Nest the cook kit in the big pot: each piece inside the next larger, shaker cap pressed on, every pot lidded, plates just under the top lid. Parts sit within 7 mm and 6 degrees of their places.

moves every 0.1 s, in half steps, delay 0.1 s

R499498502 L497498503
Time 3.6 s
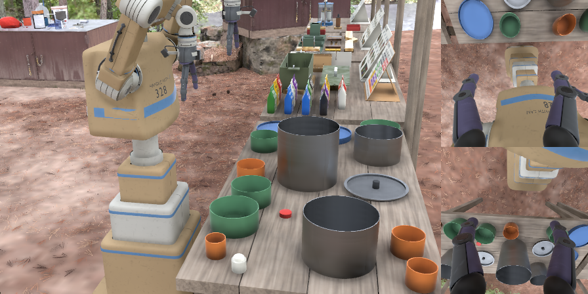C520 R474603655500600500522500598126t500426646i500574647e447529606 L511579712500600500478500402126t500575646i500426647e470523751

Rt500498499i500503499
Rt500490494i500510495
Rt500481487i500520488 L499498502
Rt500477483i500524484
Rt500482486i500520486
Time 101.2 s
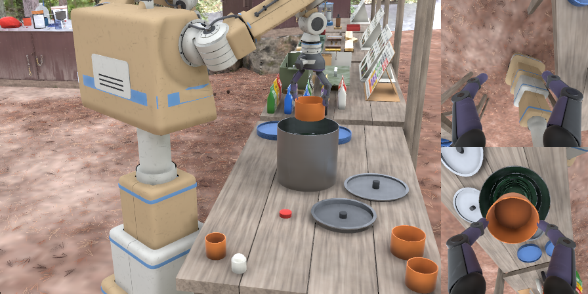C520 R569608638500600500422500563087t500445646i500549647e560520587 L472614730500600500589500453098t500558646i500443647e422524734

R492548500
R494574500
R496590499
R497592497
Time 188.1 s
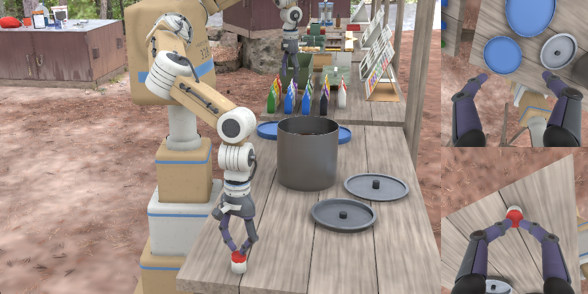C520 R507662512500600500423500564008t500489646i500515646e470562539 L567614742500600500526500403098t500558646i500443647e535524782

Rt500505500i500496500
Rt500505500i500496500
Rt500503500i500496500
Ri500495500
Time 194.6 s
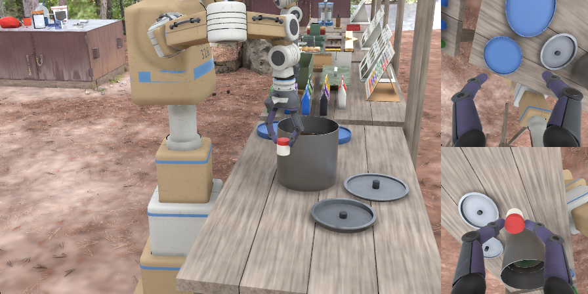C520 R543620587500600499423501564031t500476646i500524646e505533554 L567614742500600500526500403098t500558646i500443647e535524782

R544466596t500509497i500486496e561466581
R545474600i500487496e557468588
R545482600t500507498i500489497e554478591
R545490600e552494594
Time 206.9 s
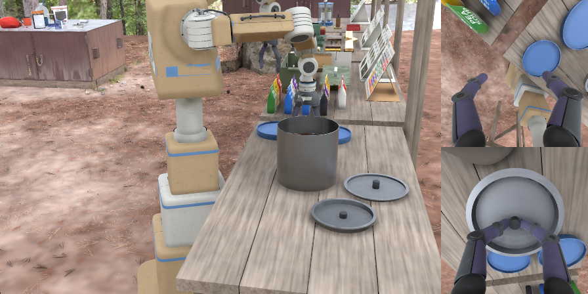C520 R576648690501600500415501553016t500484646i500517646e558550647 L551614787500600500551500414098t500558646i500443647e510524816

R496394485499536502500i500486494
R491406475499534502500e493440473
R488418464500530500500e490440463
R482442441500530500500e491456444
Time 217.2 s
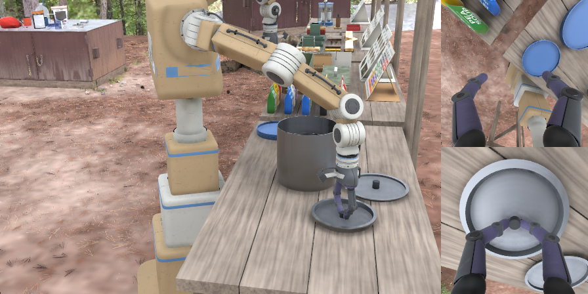C520 R584671571500600500474500597015t500484645i500516646e540568586 L551614786499600500551500414098t500558646i500443647e510524816

R496490501
R496492501t500514494i500478490
Ri500479491
Rt500513495i500480492
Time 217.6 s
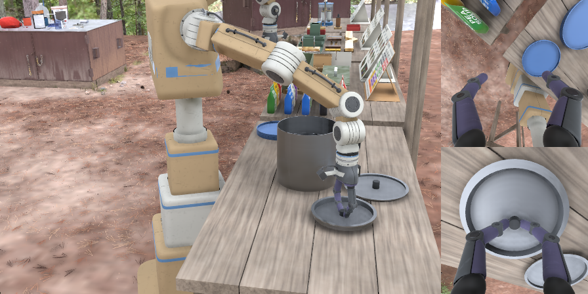C520 R583671571500600500474500597015t500484645i500516646e540567585 L551614787500600500551500414098t500558646i500443647e510524816

R497490503
R497482503i500481492
R497466505
R496446507t500512495i500482492
R493422514t500511496i500483493
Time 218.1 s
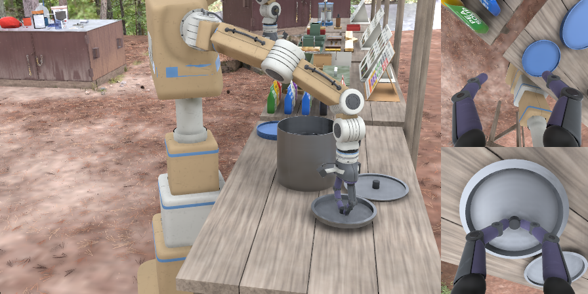C520 R583666571500600500474500597015t500484645i500516646e538562582 L551614786500600500551500414098t500558646i500443647e510524816

R492408523
R490400534i500484493
R489402536
R490398540e487452489
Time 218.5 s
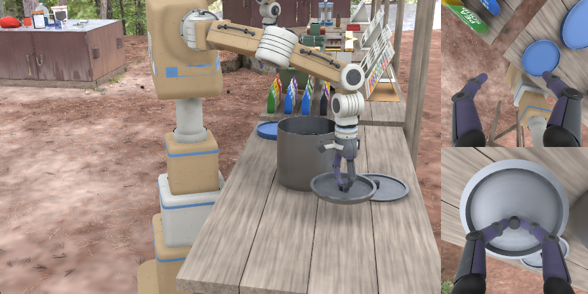C520 R582650575500600500474500597016t500483645i500516646e534554577 L551614786500600500551500414098t500558646i500443647e510524816

R488402540t500511496i500485494e490454494
R487404545e496458501
R487410553e500454506
R485428568e506452513
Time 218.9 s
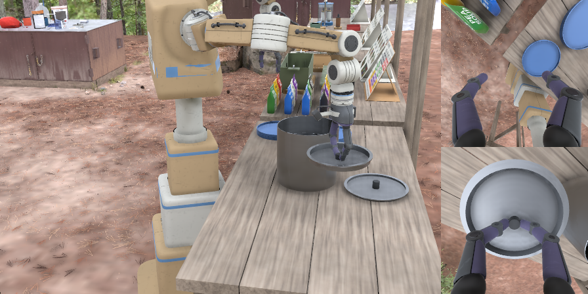C520 R580627585500600500474500597016t500483645i500516646e530542575 L551614786499600500551500414098t500558646i500443647e510524816

R481450582e512454520
R478470595e519466524
R477486599
R477494597
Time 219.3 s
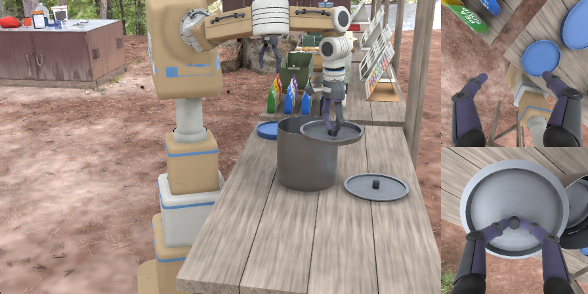C520 R578619600500600500474501597016t500483645i500516646e531536577 L551614787499600500551500414098t500558646i500443647e510524816

R478496587
R482496571t500510496i500486494e528482534
R487496551e520478530
R491496529e511486518
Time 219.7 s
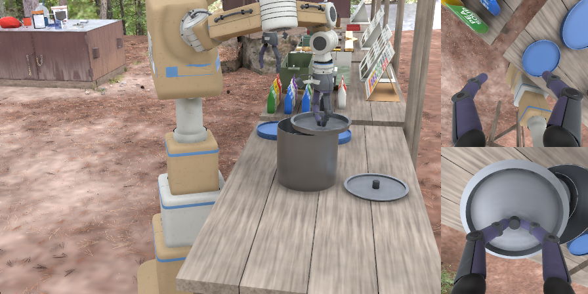C520 R574618618500600499474501597016t500483645i500516646e537533583 L551614787500600500551500414098t500558646i500443647e510524816

R494496510
hold
hold
hold
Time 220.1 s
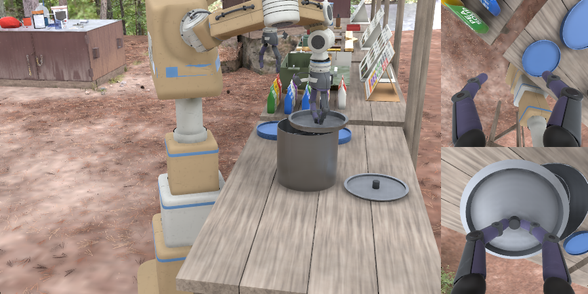C520 R573618621500600500474500597016t500483645i500516646e538531585 L551614787500600500551500414098t500558646i500443647e510524816

hold
R490496525502500501500
R484496550503500503500
R478498566503500505500
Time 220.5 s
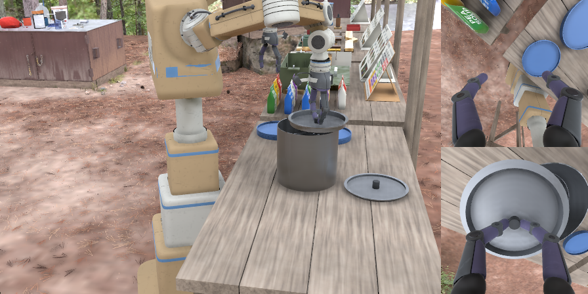C520 R572618625499600501474499597016t500483645i500516646e539531587 L551614786500600500551500414098t500558646i500443647e510524816

R478502570504500507500
R482514555503500505500
R488524532505500503500
R493530512
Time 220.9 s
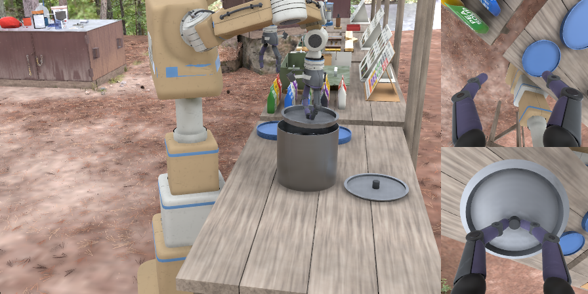C520 R569620637495600503474496597016t500483645i500516646e544531593 L551614787500600500551500414098t500558646i500443647e510524816

R497530503502500501500
R498530501
R496530501e509510510
R494538502e511516510
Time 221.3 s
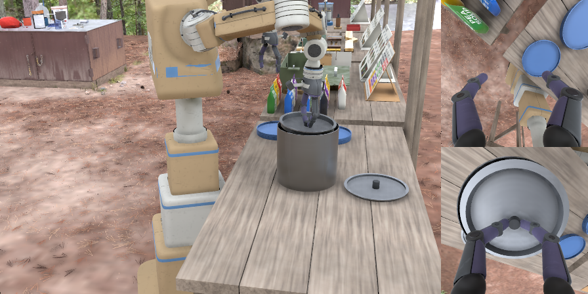C520 R568628638494600505474494596016t500483645i500516646e546536594 L551614787500600500551500414098t500558646i500443647e510524816

R494544502
R494542502
R494532502
R496516501
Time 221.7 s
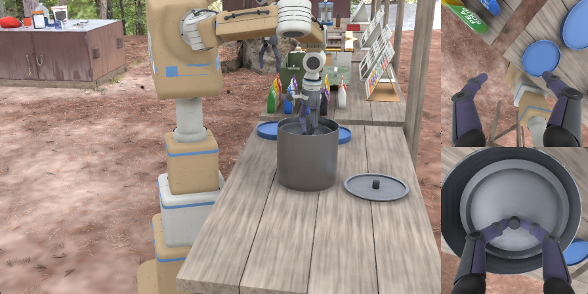C520 R567637639494600505474494596016t500483645i500516646e548540595 L551614787500600500551500414098t500558646i500443647e510524816

R498504501
R501498498
R503500497
R499506498498500499500t500511496i500485494
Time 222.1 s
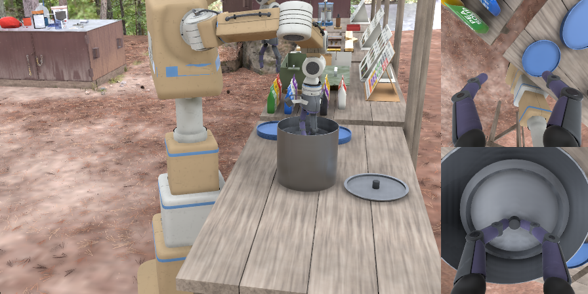C520 R568640639494600505474494596016t500483645i500516646e548542595 L551614787500600500551500414098t500558646i500443647e510524816

R496510501497500495500
R495514503494500491500
R493514504491500490500
R494508502
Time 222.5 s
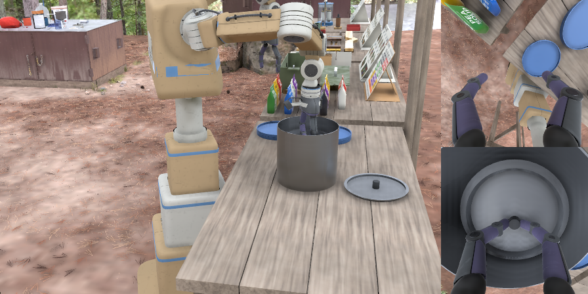C520 R568643639498600501474498597016t500483645i500516646e550543597 L551614787500600500551500414098t500558646i500443647e510524816

hold
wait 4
R498498499
hold
hold
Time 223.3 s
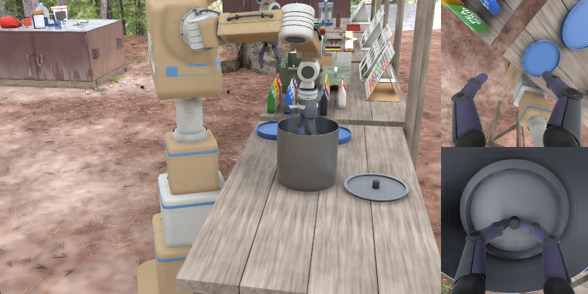C520 R567644638500600499474501597016t500483645i500516646e550544597 L551614787500600500551500414098t500558646i500443647e510524816

Rt500505498i500493498
Rt500501500i500499500 L499502498t500505500i500495500
R498496501t500498500i500502500 L502522493500498500500t500514500i500485499
R498492499t500497500i500503500 L509546487500494500500
R498474499 L514572482500490500500t500508500
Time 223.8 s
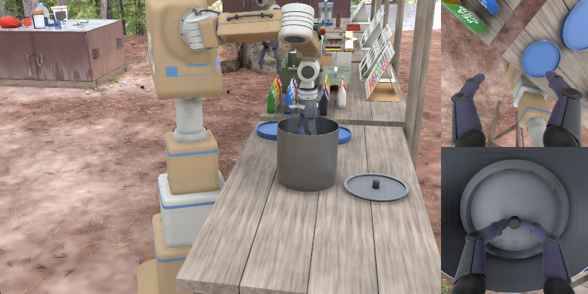C520 R567643638500600499474500597020t500482646i500518646e550544597 L552617786499600500552500415117t500567646i500434647e511525816

R498452501 L517590477499490498500t500503500i500497500
R496430501t500499500i500501500 L518598476501488498500
R496414501t500499500i500501500 L517600477501488498500
R498412501t500498500i500501500 L517596477499488498500
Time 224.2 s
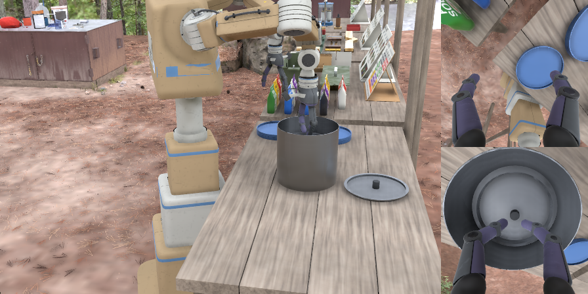C520 R567630638500600500474500597023t500480646i500520646e547536595 L557640780499600500560501420126t500573646i500428646e522541809

R498416501i500501500 L515588479499490498500
R498432501e486458502 L512570482499492498500
R496452501i500501500e489462507 L507550488499494498500
R496474501e496478507 L503526495
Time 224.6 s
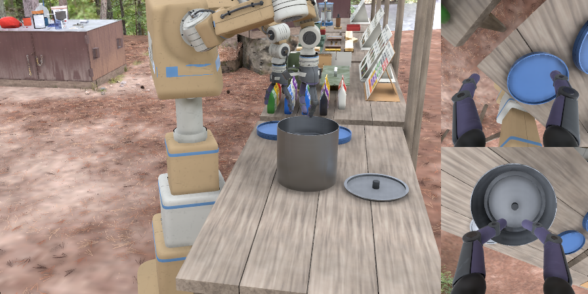C520 R567616638500600500474500597026t500478646i500521646e543527594 L560656776499600500565501424126t500573646i500428647e526553803

Re500488506
R498496501
hold
hold
